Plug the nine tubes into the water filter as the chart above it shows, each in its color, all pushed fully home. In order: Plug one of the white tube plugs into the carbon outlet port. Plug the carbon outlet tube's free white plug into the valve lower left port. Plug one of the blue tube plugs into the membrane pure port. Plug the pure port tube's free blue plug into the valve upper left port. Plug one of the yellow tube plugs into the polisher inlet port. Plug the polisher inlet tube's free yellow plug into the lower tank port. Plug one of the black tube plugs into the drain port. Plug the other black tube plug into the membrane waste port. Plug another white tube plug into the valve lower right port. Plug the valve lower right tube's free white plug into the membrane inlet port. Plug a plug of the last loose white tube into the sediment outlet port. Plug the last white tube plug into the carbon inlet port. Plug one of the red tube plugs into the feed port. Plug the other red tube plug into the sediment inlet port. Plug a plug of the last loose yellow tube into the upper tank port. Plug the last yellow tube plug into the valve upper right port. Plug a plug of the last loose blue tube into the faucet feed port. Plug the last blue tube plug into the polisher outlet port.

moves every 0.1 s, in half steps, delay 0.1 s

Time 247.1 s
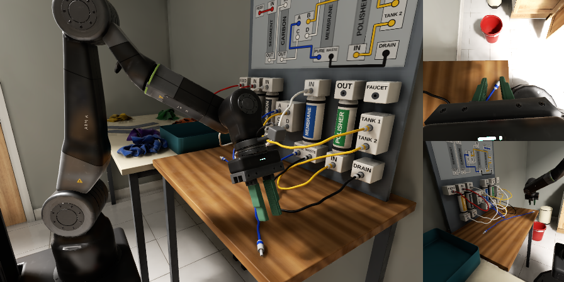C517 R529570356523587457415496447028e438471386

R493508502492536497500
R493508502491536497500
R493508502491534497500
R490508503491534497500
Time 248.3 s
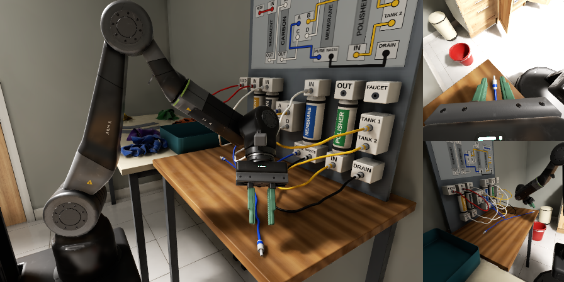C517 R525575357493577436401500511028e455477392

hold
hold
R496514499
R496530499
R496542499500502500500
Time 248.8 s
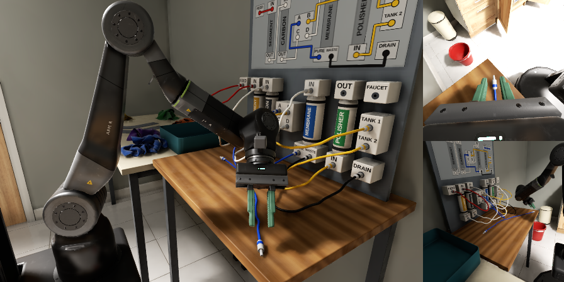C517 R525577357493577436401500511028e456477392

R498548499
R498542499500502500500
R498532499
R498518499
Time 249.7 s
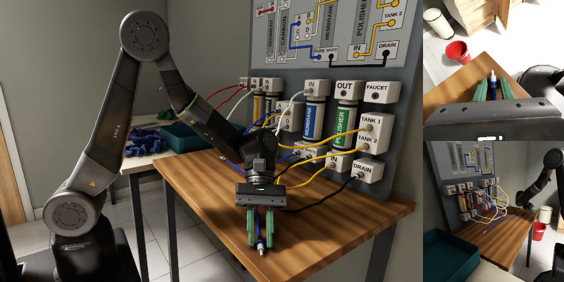C517 R525588357492576436401500512028e464480393

hold
R498502499
hold
hold
R498480499
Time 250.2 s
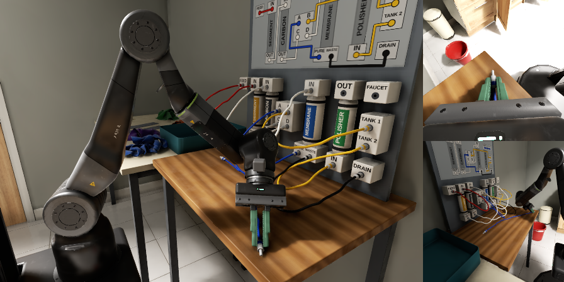C517 R525588357492576436401500512012e464481393

R498454499502498501500
R495422496504492499500
R493404491504486499500
R488402485508478501500
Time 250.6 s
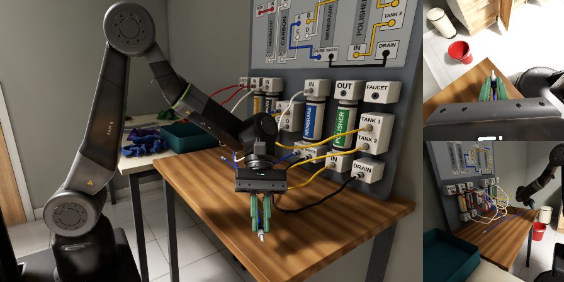C517 R525576356495578437400500508012e457477392

R486410480512470502500
R487422476513466500500
R489432477511464500500
R493434474508464501500
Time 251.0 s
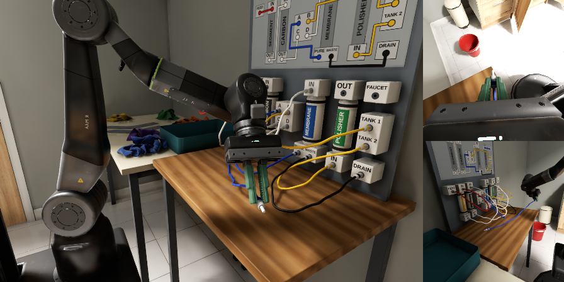C517 R522558352508583445401499485012e437471386

R498436471508464501500
R505440468504462501500
R508440467502462501500
R513442464501464498500
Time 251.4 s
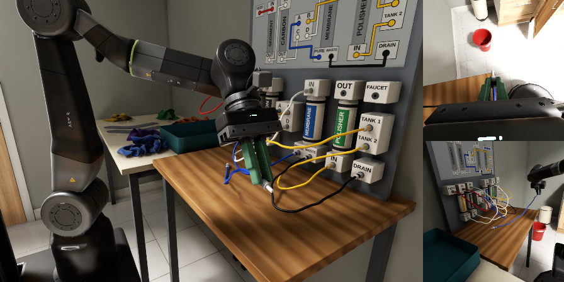C517 R522544345522586453410500457012e423469383

R516442463501464498500
R518444462499462497500
R521444461497462497500
R524446464497462497500
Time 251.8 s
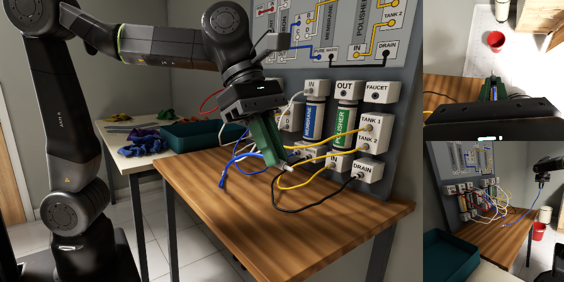C517 R526531336536585462425502433012e418468383

R527452472497462497500
R531456484495462496500
R536460496495462496500
R540464508497464497500
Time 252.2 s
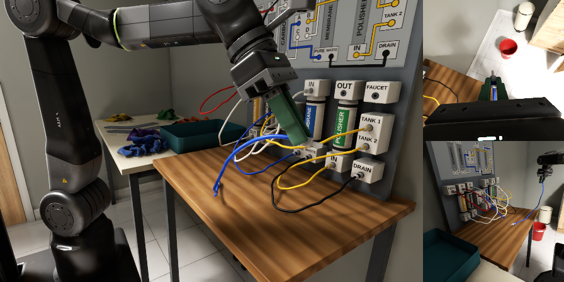C517 R533521331548583472448501415012e419468382

R544468520499464497500
R547474534499462497500
R551478546499462496500
R555484559499462496500
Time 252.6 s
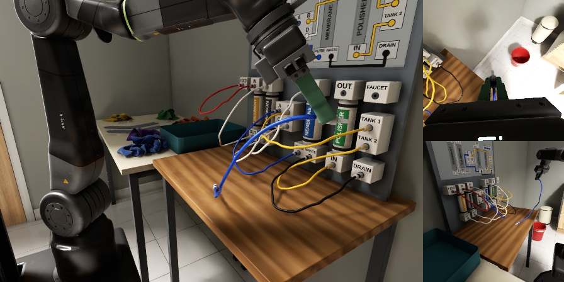C517 R543514337556582486474501403012e424469381

R557488570499462496500
R562492582499462496500
R563496589499464496500
R563500591501466496500
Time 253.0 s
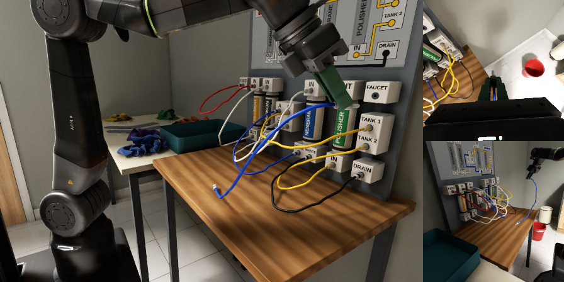C517 R557512353560580502503500400012e432470380

R560500592501468496500
R559500594501468496500
R559502594501466498500
R559502590501468498500
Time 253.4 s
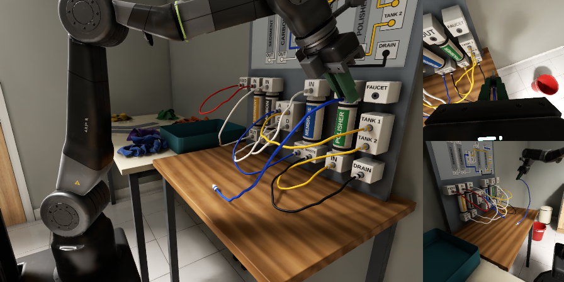C517 R570513374559579517528501404012e443472382

R559502588501470496500
R560502581501476496500
R561504571501482498500
R561504554501488498500
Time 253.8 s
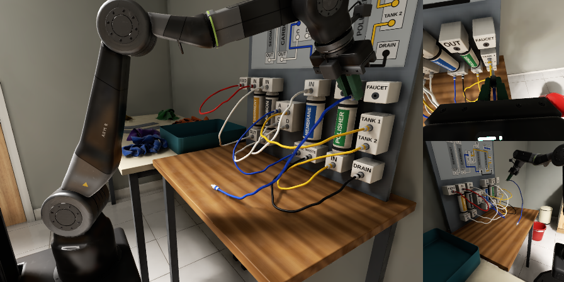C517 R584514392555578529547500412012e458477385

R556506540
R544502527
R529498519
R514496509
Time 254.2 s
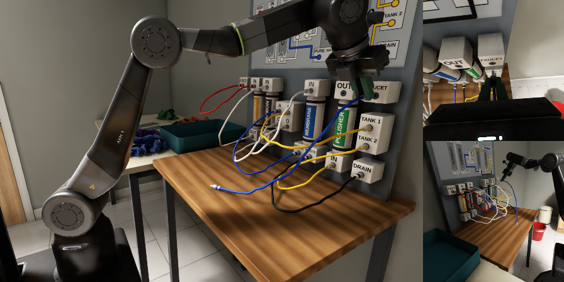C517 R596515400554578532550500413012e471484388

R503498503
hold
hold
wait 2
R496496501
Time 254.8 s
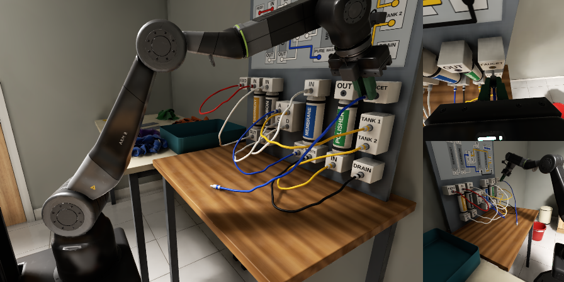C517 R597515401555577532550500413012e473486389

hold
hold
R496498499
hold
R497498501
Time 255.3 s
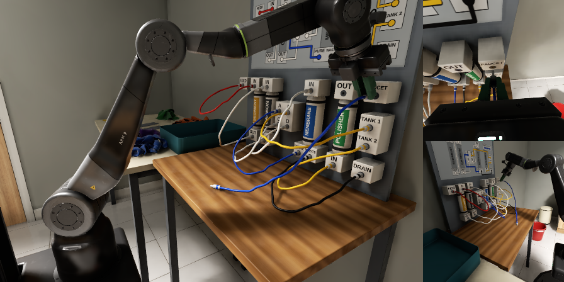C517 R597515401555577532550500413012e473486389

R504498506
R512498509
R516498510
R513498511
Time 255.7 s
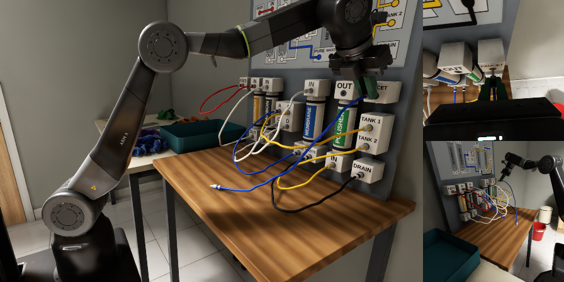C517 R599515402555577532550500413012e475487389

R508498507
hold
hold
hold
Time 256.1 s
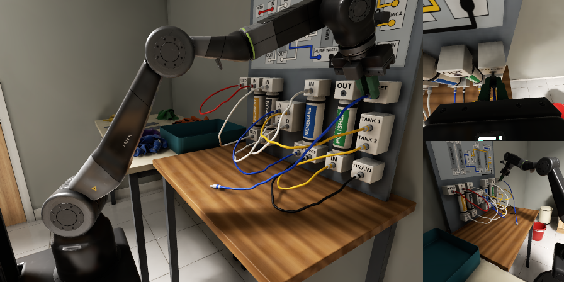C517 R600514403554578531550500413012e478489390

R514500509502500494500
R522502516503500492500
R527504520505500493500
R534506523
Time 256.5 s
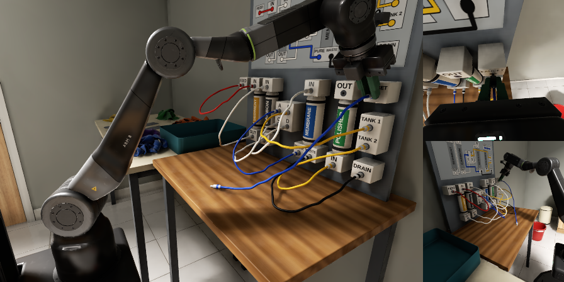C517 R601515403555577532550500413012e478489390

R536506524503500491500
hold
R520504514502502494500
R508500507501500498500
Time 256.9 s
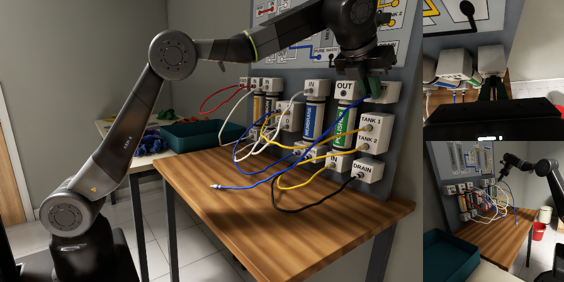C517 R602515404555577532550500413012e480491391

R499498502501500498500
R494498500500500500500
R494496500
hold
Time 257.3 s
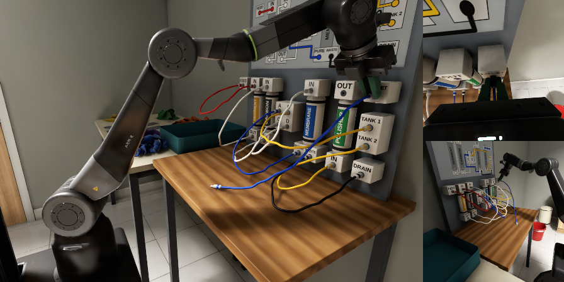C517 R602515404555577532550500413012e479489391

hold
R496498500500500500514
hold
hold
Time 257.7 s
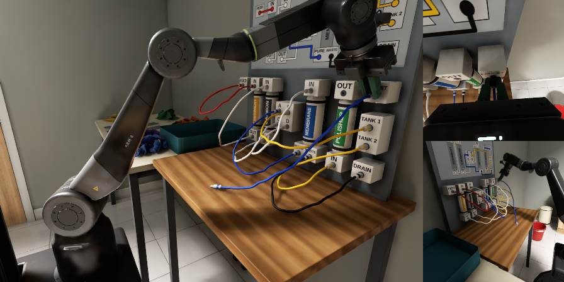C517 R602515404555577532550500413013e479489391

hold
R489490496
R474478490
R454466487500492500500
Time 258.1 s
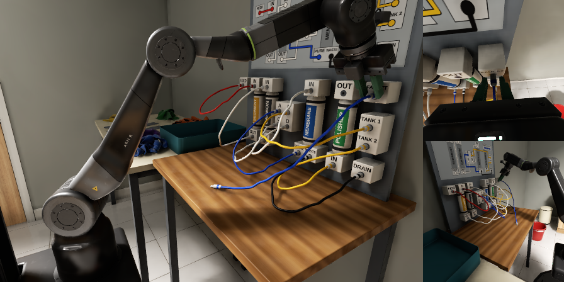C517 R600513403555577532550500413026e478489390

R431460490499478502500
R423462495497470501503
R427470503497466501500
R428480510497462503500
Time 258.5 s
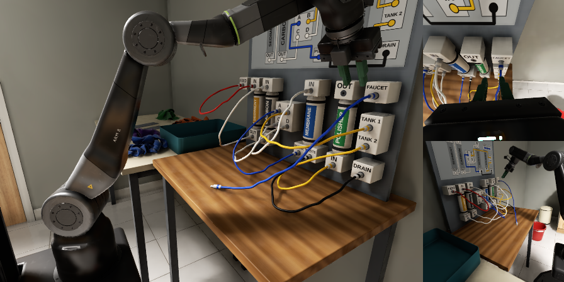C517 R586506401549578540564499423026e468482387

R428488512497462503500
R426498511497464501500
R423510512497464501500
R422522516497462503500
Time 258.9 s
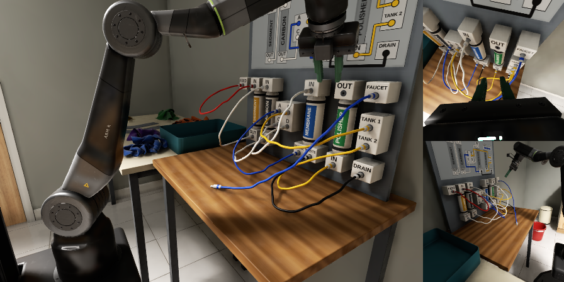C517 R570505403535580550583499444029e460478385

R419530517497462503500
R419538517497464501500
R417542517497464501500
R417548518496464501500
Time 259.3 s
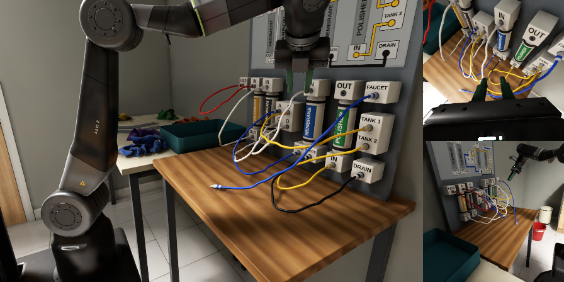C517 R553512407519581556595499470029e450474384

R418552519496464501500
R418556521496464501500
R418560521496464501500
R417562518496462501500
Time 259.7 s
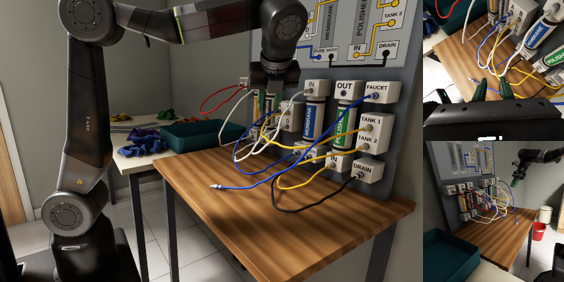C517 R535525411503583556600498497029e441471385

R418564519496462501500
R423566519496464501500
R425566519496464501500
R429568519497464501500
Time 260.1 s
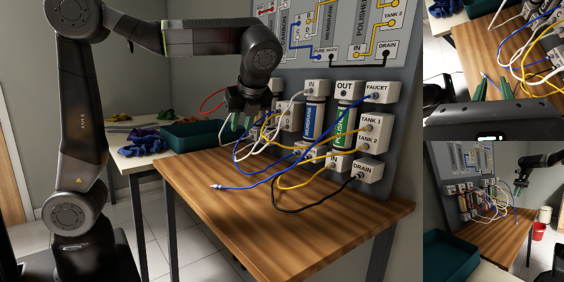C517 R518539415488584552597498525029e434470385

R436570519497464501500
R444572520496464501500
R452574521496464499500
R466576522496464499500
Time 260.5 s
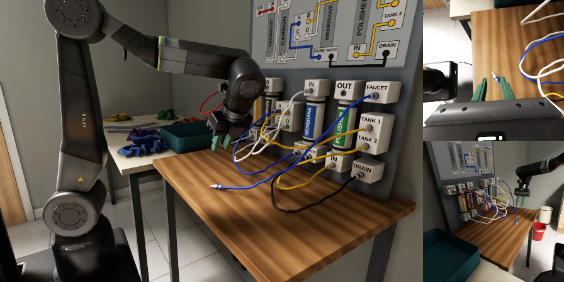C517 R504555420474585545586499551029e432470387

R485580522496464499500
R501574522498468499500
R512556515498478499500
R514534509498488499500
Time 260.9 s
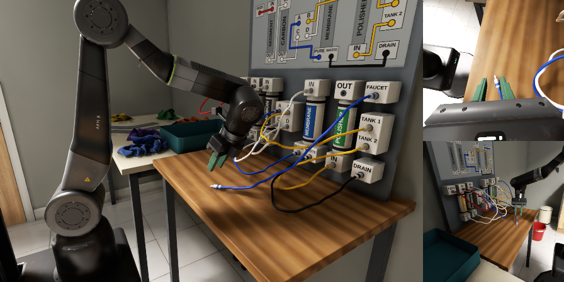C517 R502572424464586535570500571029e442472392

hold
hold
R498498499
hold
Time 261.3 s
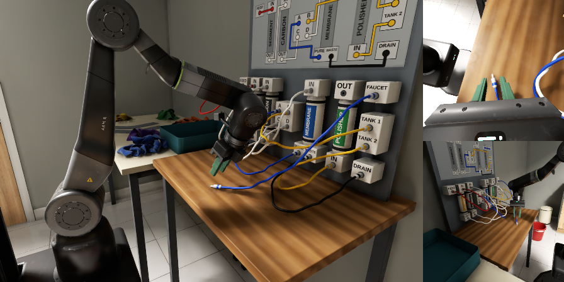C517 R503575425463587534568500574029e447474394

hold
hold
R500498500
hold
R500500500
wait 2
R498512499
R499528497501502498500
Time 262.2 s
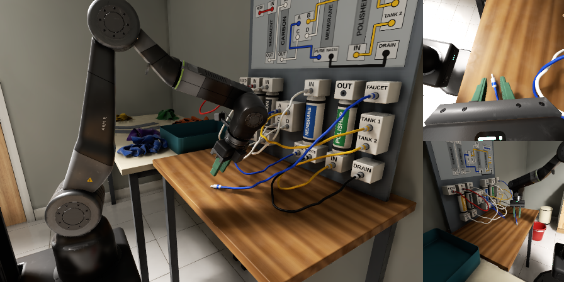C517 R503575425463587534568500573029e447474394

R501542498
R501548498498502499500
R498544499498502499500
R498532499
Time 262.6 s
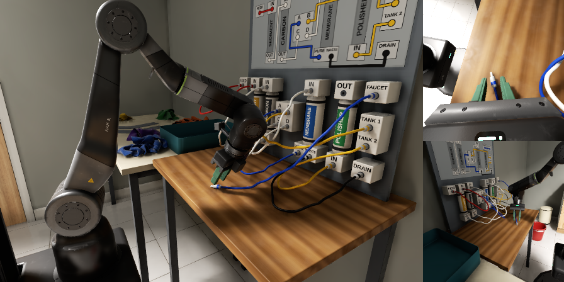C517 R504584425464587534569500573029e452475395

R498518499
R498508499
hold
hold
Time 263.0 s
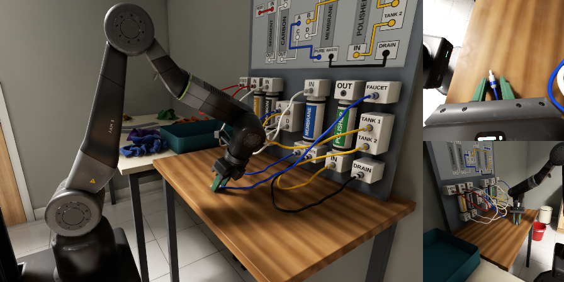C517 R504589425464587534569500572029e454477396

R498500499500500500471
hold
hold
hold
hold
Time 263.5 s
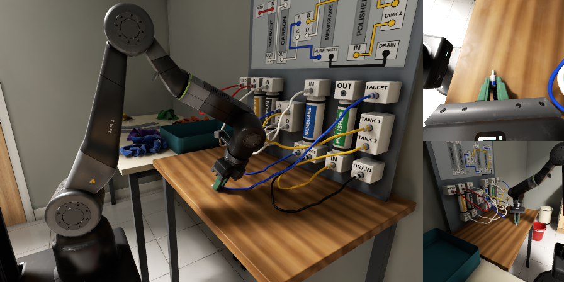C517 R504589425464587534569500572013e454477396

hold
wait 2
R497480501
R496456499500502500500
R489430490502508501500
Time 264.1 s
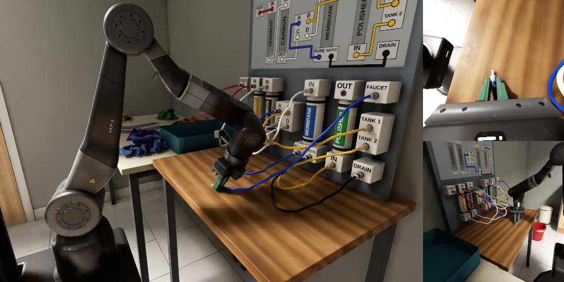C517 R504587425464587534569500572012e453476396

R479416477504516501500
R464428464504526501500
R456448456505532504500
R460462453507534505500
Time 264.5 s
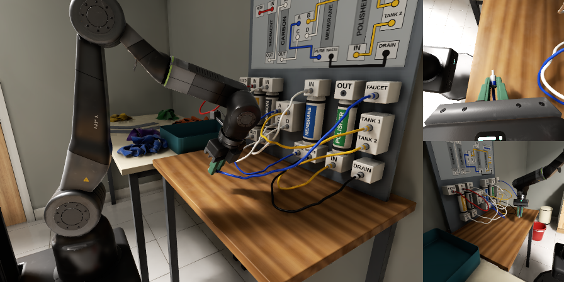C517 R499572420469586540578499563012e439471390

R468470454507536505500
R484468456505536504500
R505462457503536503500
R527456461501536503500
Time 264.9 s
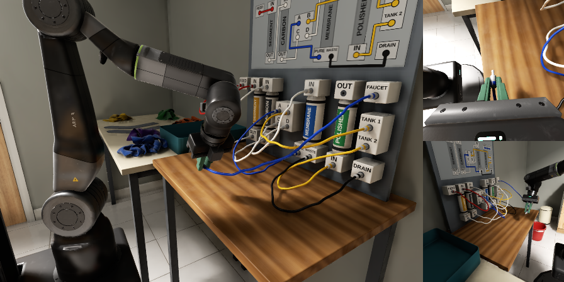C517 R493564410479583551592499540012e424469384

R545450463500536500500
R563446468500536500500
R575444474500536500500
R581446483500536500500
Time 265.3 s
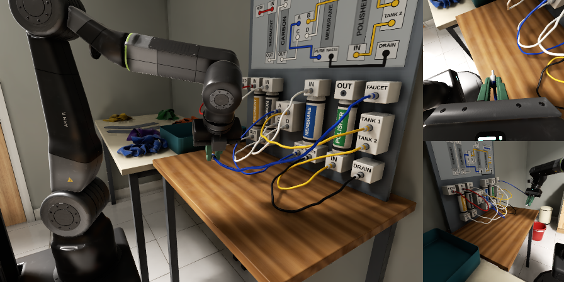C517 R502553401493583556599500512012e421469383

R583448490501536498500
R580452497501536498500
R577454505501536498500
R578456509503536497500
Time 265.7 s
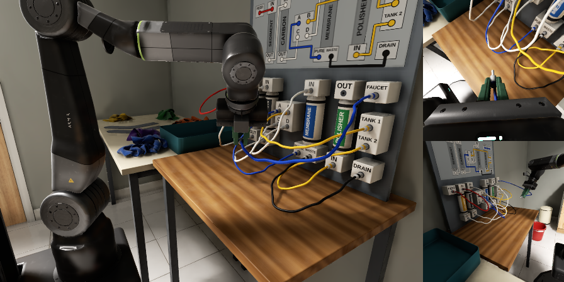C517 R520541399509582556599500485012e426469383

R576456513503538497500
R575458517503538497500
R572460518503536497500
R572462520503536497500
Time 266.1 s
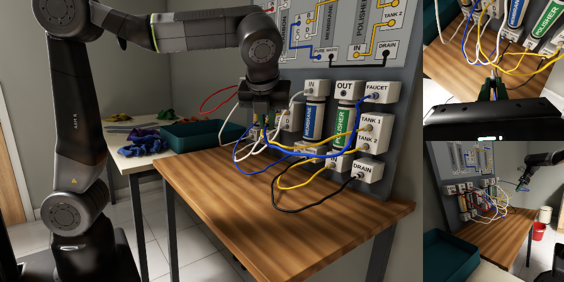C517 R538532401525581553591499458012e431470383

R572462520503536497500
R571462522503536497500
R571462522503536497500
R573462522503538497500
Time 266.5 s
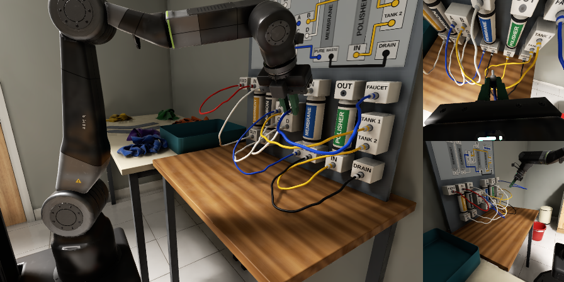C517 R554524406540580545576499434012e437471385

R575464523503536497500
R579470529503532497500
R578478531501526496500
R569492532501514498500
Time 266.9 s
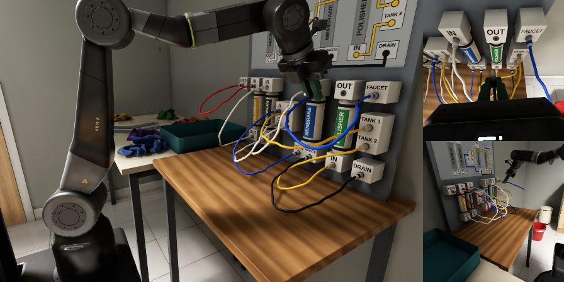C517 R571516412552578535555500417012e448474389

R557500531
R544502525
R529500519501500498500
R512498509
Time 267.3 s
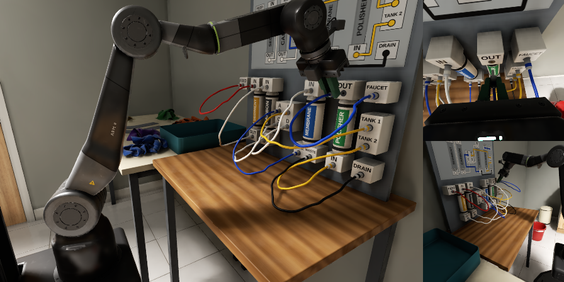C517 R585516418554578531550500413012e460479394

R501498503
hold
hold
R497498501
R503496503
